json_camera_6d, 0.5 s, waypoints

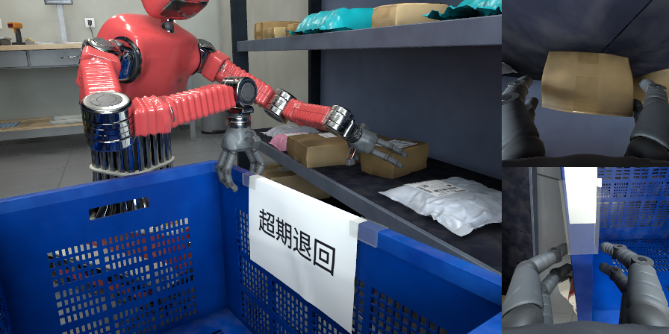R -25 41 1082, 3 96 27, -85 17 -51, 44, tips 18 -30 146, 18 30 146, -18 30 146, -18 -30 146. L 415 -32 1333, 69 43 58, -58 -15 80, 126, tips 18 86 139, 18 -84 140, -18 -84 140, -18 83 141. Camera 785, -3 -96 -27
{"right": {"position": [-0.025, 0.041, 1.082], "rotation": [0.533, 0.210, -0.819, -0.845, 0.168, -0.507], "gripper": 0.044, "thumb": [0.018, -0.030, 0.146], "index": [0.018, 0.030, 0.146], "middle": [-0.018, 0.030, 0.146], "ring": [-0.018, -0.030, 0.146]}, "left": {"position": [0.415, -0.032, 1.333], "rotation": [-0.430, 0.892, -0.144, -0.579, -0.150, 0.801], "gripper": 0.126, "thumb": [0.018, 0.086, 0.139], "index": [0.018, -0.084, 0.140], "middle": [-0.018, -0.084, 0.140], "ring": [-0.018, 0.083, 0.141]}}

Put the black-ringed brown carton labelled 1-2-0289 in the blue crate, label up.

{"right": {"position": [-0.025, 0.041, 1.082], "rotation": [0.533, 0.211, -0.819, -0.845, 0.168, -0.507], "gripper": 0.044, "thumb": [0.018, -0.030, 0.146], "index": [0.018, 0.030, 0.147], "middle": [-0.018, 0.030, 0.147], "ring": [-0.018, -0.030, 0.147]}, "left": {"position": [0.418, -0.024, 1.336], "rotation": [-0.343, 0.939, -0.018, -0.591, -0.201, 0.781], "gripper": 0.126, "thumb": [0.018, 0.085, 0.140], "index": [0.018, -0.085, 0.140], "middle": [-0.018, -0.085, 0.139], "ring": [-0.018, 0.086, 0.139]}}
